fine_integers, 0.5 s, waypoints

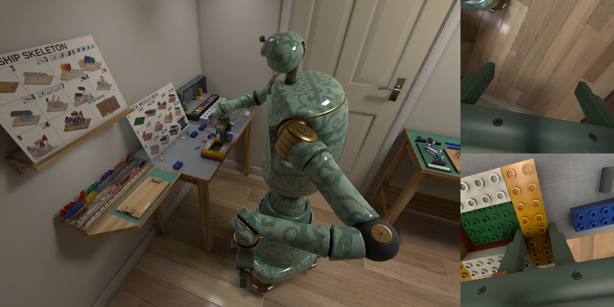R 372 -266 44, 0 0 -100, -25 -97 0, 31. L 216 469 83, 0 0 -100, 0 100 0, 110. Base. Camera 227 824 792, 8 -79 -61, -100 -10 0
37224,-26595,4392,31130,-3885,16,3057,21592,46939,8337,-20,-31388,65,11000,0,0,0

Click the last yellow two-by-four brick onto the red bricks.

37101,-26546,3911,31173,-3909,128,0,21551,46955,8353,-18,-31393,70,11000,0,-11,-3
